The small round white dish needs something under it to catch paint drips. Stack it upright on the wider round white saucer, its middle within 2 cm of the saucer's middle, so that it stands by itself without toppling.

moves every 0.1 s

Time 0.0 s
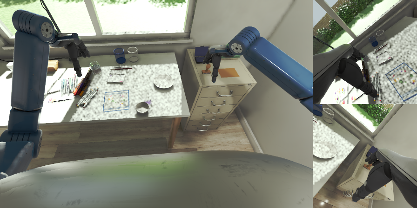C553 R583632413500600499494501600136t521485675i530648677m506649678r482650673l460647646e658594300 L404613403500600499507499400136t521515675i530352677m506351678r482350673l460353646e374624296

R500499499 L500499499
R495499497500499500500t500503501i500497501m500496500r500496500l500497501
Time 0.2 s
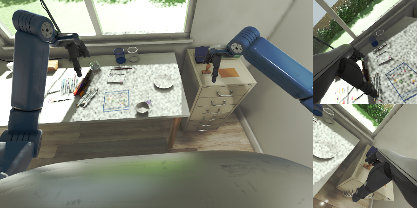C553 R583632413500600499494501600136t521485675i530648677m506649678r482650673l460647646e658594300 L405613403500600499507499400136t521515675i530352677m506351678r482350673l460353646e374624296

R487500494500498500500t500507501i500493501m500493500r500493500l500495503
R475502489500495500500t500510501i500490501m500490500r500490500l500493504
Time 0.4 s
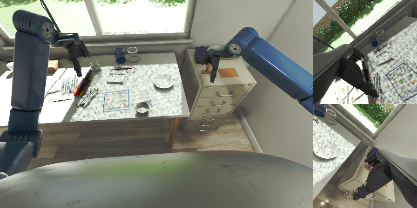C553 R580632411500600499492501600131t521490677i530642678m506644678r482644673l460643648e657594301 L405613403500600499507499400136t521515675i530352677m506351678r482350673l460353646e374624296

R463504484500492500500t500510500i500490500m500490500r500490500
R454505480500490500500t500505500i500496500m500495500r500495500l501497501
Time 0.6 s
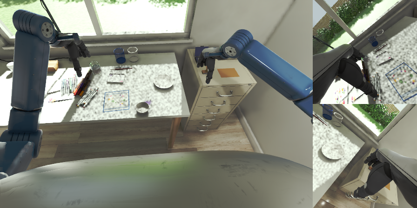C553 R572634408500600500485501599118t521497677i530636678m506637678r482637673l460639650e655596302 L405613403500600499507499400136t521515675i530352677m506351678r482350673l460353646e374624296

R450506479500490500500t500504500i500497500m500495500r500496500l500497501 L499499498
R448506479500489500500t500508501i500497500m500497500l500497501
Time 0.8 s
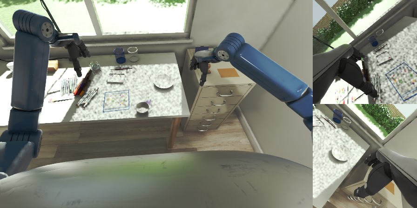C553 R561635404501600500478500598115t521499677i530635678m506635678r482636673l460637651e652599304 L405613403500600499507499400136t521515675i530352677m506351678r482350673l460353646e374624296

R448505479500489500500t500502500i500499500m500499500r500499500 L499499499
R449506478500489500500t500503500i500499500m500499500r500499500
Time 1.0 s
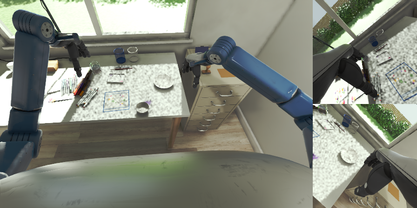C553 R550636400501600500470500595111t521502677i530634678m506634678r482635673l460636651e648602307 L404613403500600499507499400136t521515675i530352677m506351678r482350673l460353646e374624296

R449506478500490501500t500497500e478513516
R449506478500489501500t500498500
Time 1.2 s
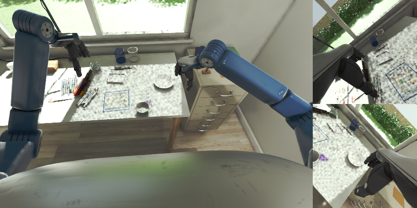C553 R540638395501600500463500593111t521501677i530633678m506634678r482634673l460636651e644605310 L404613403500600499507499400136t521515675i530352677m506351678r482350673l460353646e374624296

R449505479500489501500
R449505479500489500500i500501500
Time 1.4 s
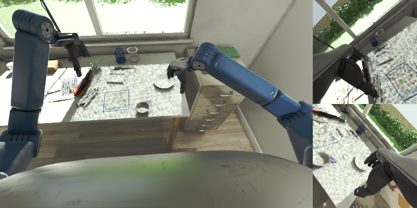C553 R529639391501600500456500590112t521500677i530633678m506633678r482634673l460636651e639608313 L404613403500600499507499400136t521515675i530352677m506351678r482350673l460353646e374624296

R449506479500490500500
R449506479500490501500
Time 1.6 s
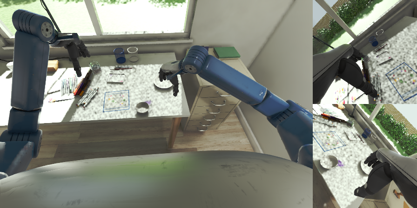C553 R519641387501600500450500586113t521500677i530634678m506633678r482634673l460636651e633611317 L404613403500600499507499400136t521515675i530352677m506351678r482350673l460353646e375624296

R450507478500489501500
R451509478500489501500
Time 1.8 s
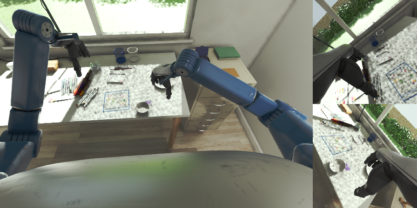C553 R508642383501600500443500582113t521500677i530634678m506633678r482634673l460636651e626614320 L405613403500600499507499400136t521515675i530352677m506351678r482350673l460353646e375624296

R451512479500489501500e468511513
R452517480500489501500
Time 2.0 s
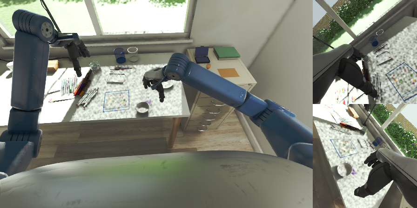C553 R498646378501600500436501577113t521500677i530634678m506633678r482634673l460636651e620616322 L405613403500600499507499400136t521515675i530352677m506351678r482350673l460353646e375624296

R454521481500490501500
R462526483500491501500
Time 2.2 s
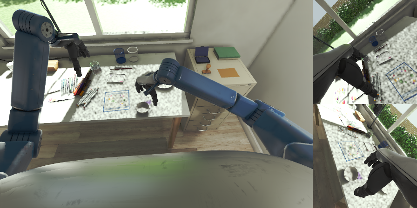C553 R488651375501600500431501572113t521500677i530634678m506633678r482634673l460636651e613619324 L405613403500600499507499400136t521515675i530352677m506351678r482350673l460353646e375624296

R472530487500491501500
R484528493500493501500
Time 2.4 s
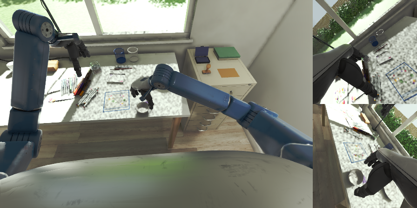C553 R483657372501600499426501568113t521500677i530634678m506633678r482634673l460636651e609622324 L405613403500600499507499400136t521515675i530352677m506351678r482350673l460353646e375624296

R494521496500496501500
R500511499501498502500
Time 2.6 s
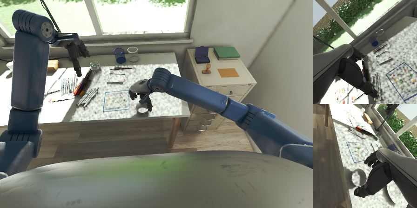C553 R482661372501600499425501566113t521500677i530634678m506633678r482634673l460636651e608624323 L405613403500600499507499400136t521515675i530352677m506351678r482350673l460353646e375624296

R501504499
hold
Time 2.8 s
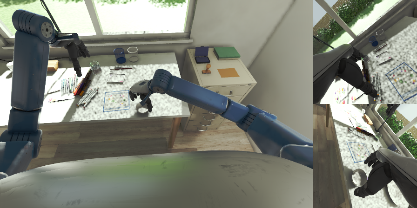C553 R481662372500600500424500565113t521500677i530634678m506633678r482634673l460636651e609624322 L405613403500600499507499400136t521515675i530352677m506351678r482350673l460353646e375624296

hold
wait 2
R502499499
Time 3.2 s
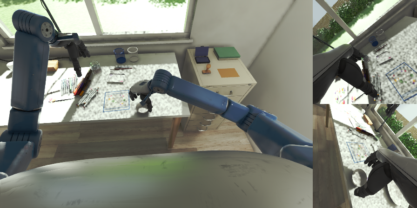C553 R482662372500600500424500565113t521500677i530634678m506633678r482634673l460636651e609624322 L405613403500600499507499400136t521515675i530352677m506351678r482350673l460353646e375624296

R503498499
hold
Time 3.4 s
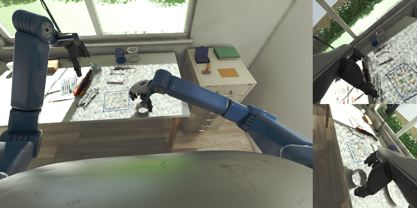C553 R482662372500600500424500566113t521500677i530634678m506633678r482634673l460636651e609624322 L405613403500600499507499400136t521515675i530352677m506351678r482350673l460353646e375624296

hold
hold
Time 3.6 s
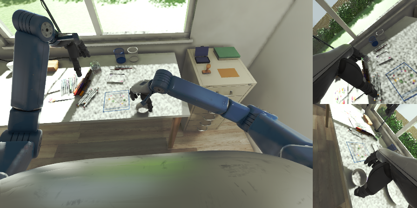C553 R482661372500600500424500566113t521500677i530634678m506633678r482634673l460636651e609624322 L405613403500600499507499400136t521515675i530352677m506351678r482350673l460353646e375624296

R500506499t500501500i500499500m500498500r500498500l500494503
R500514500t500504500i500496500m500495500r500495500
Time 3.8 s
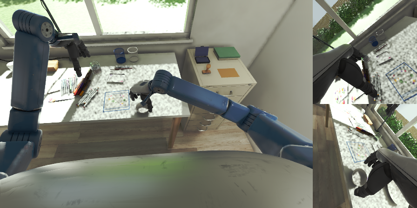C553 R482663372500600500424500566111t521500677i530633678m506632678r482633673l460633653e609624322 L405613403500600499507499400136t521515675i530352677m506351678r482350673l460353646e375624296

R501521500m500495500r500495500
R501521500500500500500t500503500i500496500m500495500r500495500
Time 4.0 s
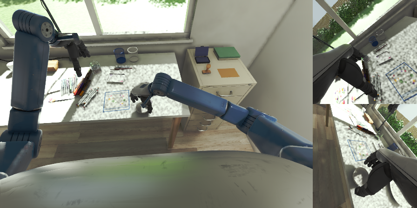C553 R482668372500600500424500565105t521503677i530630678m506629678r482629673l460630654e609626320 L405613403500600499507499400136t521515675i530352677m506351678r482350673l460353646e375624296

R501517499t500503500i500496500
R501511499t500499500i500501500m499500500
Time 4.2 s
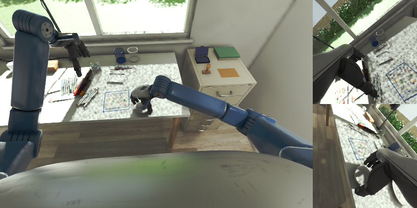C553 R482671372500600500424500565101t521505677i530628678m506627678r482627673l460630654e609627319 L405613403500600499507499400136t521515675i530352677m506351678r482350673l460353646e375624296

Rt500507500i500497500m500498500
Rt500500499i500499500m500499500
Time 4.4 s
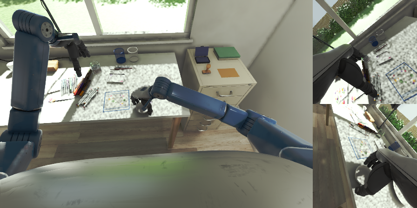C553 R482672372500600500424500565098t521507677i530627678m505626678r482627673l460630654e609628318 L405613403500600499507499400136t521515675i530352677m506351678r482350673l460353646e375624296

Rt500501500i500499500
Rt500499500i500499500
Rt500503500i500499500m500498500r500498500l501498501
Rt500506500i500496500m500495500r500495500l501495501
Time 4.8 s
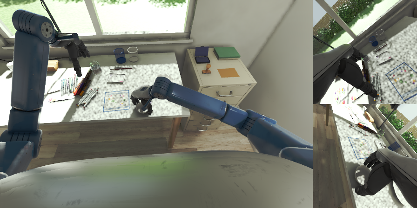C553 R482672372500600500424500565096t521508677i530626678m506625678r482626673l461628655e609628318 L405613403500600499507499400136t521515675i530352677m506351678r482350673l460353646e375624296

Rt500509500i500493500m500492500r500492500l500492501
Rt500510500i500490500m500490500r500490500l500491500
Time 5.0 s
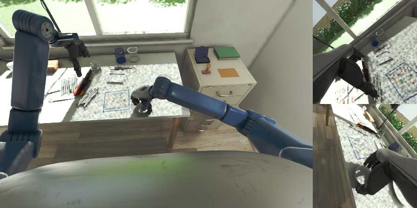C553 R482672372500600500424500565085t522514677i530621678m506619678r482620673l461622655e609628318 L405613403500600499507499400136t521515675i530352677m506351678r482350673l460353646e375624296

Rt500511500i500490500m500489500r500489500l500491500
Rt500509500i500490500m500495500r500495500l500496500
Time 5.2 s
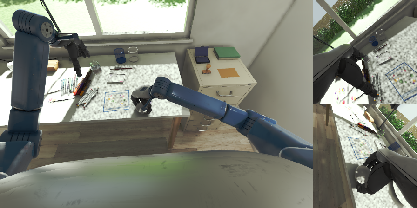C553 R482672372500600500424500565077t522517677i530616678m505615678r483613673l461616655e609628318 L405613403500600499507499400136t521515675i530352677m506351678r482350673l460353646e375624296

Rt500501500i500501500m500500499r500497500l500498500
Rt500505500i500501500
Rt500509499i500498499m500498499
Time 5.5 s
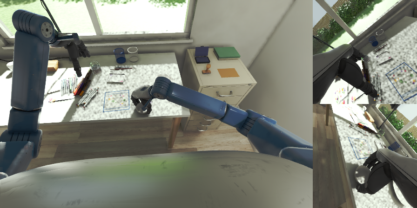C553 R482672372500600500424500565078t522517677i530617678m505616678r483612673l461615655e609628318 L405613403500600499507499400136t521515675i530352677m506351678r482350673l460353646e375624296

hold
R501498499t500509499i500494500m500494500r500498500l500498500
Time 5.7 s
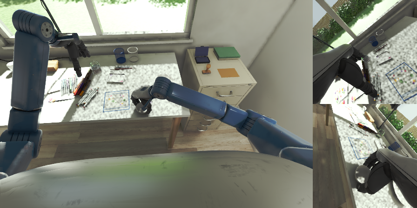C553 R482672372500600500424500565077t522519677i530617678m505616678r483612673l461615655e609628318 L405613403500600499507499400136t521515675i530352677m506351678r482350673l460353646e375624296

R501491500i500493500r500497500l500497500
R502482501
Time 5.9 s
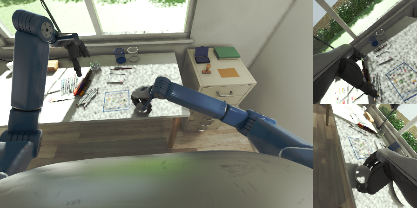C553 R482671372500600500424500565076t522518676i530616678m505615678r483611673l461613655e609628319 L405613403500600499507499400136t521515675i530352677m506351678r482350673l460353646e375624296

R506471509t500510499e502484514
R512466519t500510499m501495499r500499500l500499500
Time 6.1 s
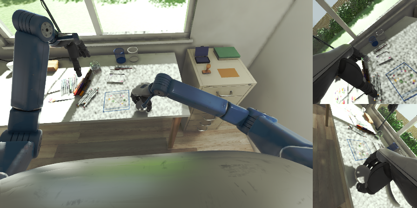C553 R483666374500600500424500566074t521519676i530615678m505614678r483610673l461612655e610625321 L405613403500600499507499400136t521515675i530352677m506351678r482350673l460353646e375624296

R520472533
R525484541
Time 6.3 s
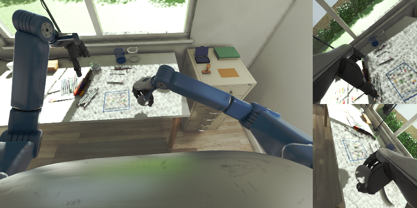C553 R486660380500600500424500565074t521519676i530615678m506614678r483609673l461612655e612621324 L405613403500600499507499400136t521515675i530352677m506351678r482350673l460353646e375624296

R529493547
R529496548
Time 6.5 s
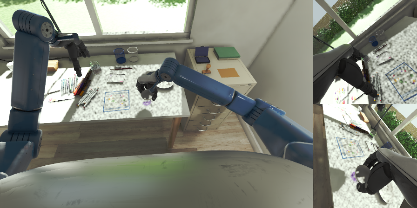C553 R492658390500600500424501565074t521519676i530615678m506614678r483609673l461612655e614617326 L405613403500600499507499400136t521515675i530352677m506351678r482350673l460353646e375624296

R529498547
R529499546
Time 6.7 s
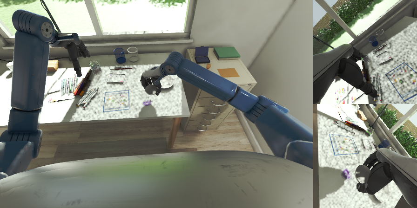C553 R498658400500600499424501565074t521519676i530615678m506614678r483609673l461612655e615614327 L405613403500600499507499400136t521515675i530352677m506351678r482350673l460353646e375624296

R529498547
R529498547
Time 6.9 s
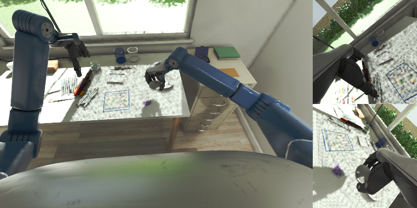C553 R504659410500600499424501565074t521519676i530615678m506614678r483609673l461612655e616612328 L405613403500600499507499400136t521515675i530352677m506351678r482350673l460353646e375624296

R529499547
R528502545
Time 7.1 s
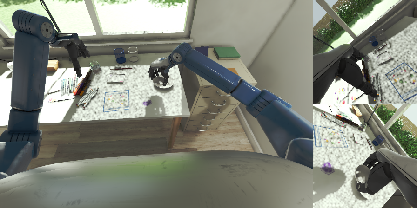C553 R509659419500600499424501565074t521519676i530615678m506614678r483609673l461612655e615609330 L405613403500600499507499400136t521515675i530352677m506351678r482350673l460353646e375624296

R524508539
R518515530
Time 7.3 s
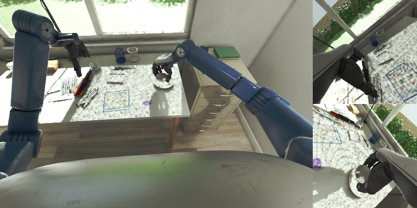C553 R515660428500600499424501565074t521519676i530615678m506614678r483609673l461612655e614608332 L405613403500600499507499400136t521515675i530352677m506351678r482350673l460353646e375624296

R510517517e493501503
R504513506t501510500i499494500
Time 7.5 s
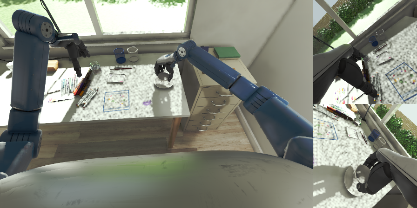C553 R517664433500600498424501565074t521519676i530615678m506614678r483609673l461612655e612608332 L405613403500600499507499400136t521515675i530352677m506351678r482350673l460353646e375624296

R501508499
hold
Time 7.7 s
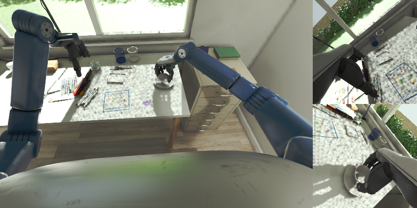C553 R517666433500600499424501565074t522519677i530615678m506614678r483609673l461612655e613608332 L405613403500600499507499400136t521515675i530352677m506351678r482350673l460353646e375624296

hold
hold
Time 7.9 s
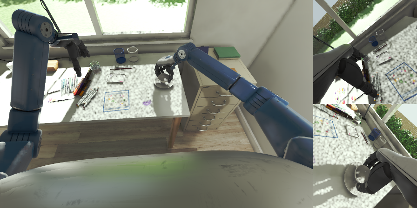C553 R517666433500600500424500565074t522519677i530615678m506614678r483609673l461612655e613608332 L405613403500600499507499400136t521515675i530352677m506351678r482350673l460353646e375624296

hold
hold
R499498499
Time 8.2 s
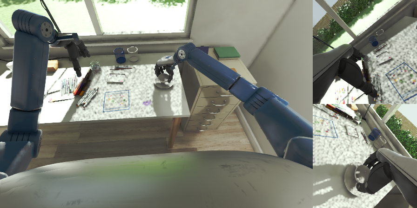C553 R517666433500600500424500566074t522519677i530615678m506614678r483609673l461612655e613608332 L405613403500600499507499400136t521515675i530352677m506351678r482350673l460353646e375624296

hold
hold
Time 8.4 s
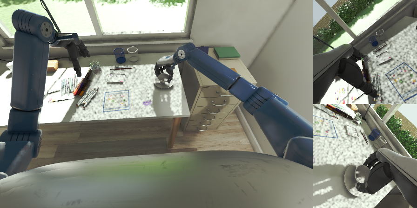C553 R517666433500600500424500565074t522519677i530615678m506614678r483609673l461612655e613608332 L405613403500600499507499400136t521515675i530352677m506351678r482350673l460353646e375624296

hold
R501505498
R502510498
